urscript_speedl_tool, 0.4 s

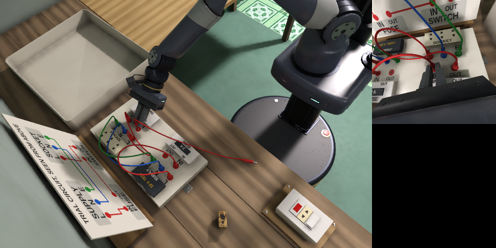R -204 795 482, -42 70 -57, -81 0 59, 9. Camera 853, -5 86 51, 100 6 0

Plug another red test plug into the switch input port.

speedl(in_tool([-0.016, -0.001, 0.014, 0.00, 0.00, 0.00]), a=5)
rq_move(254)
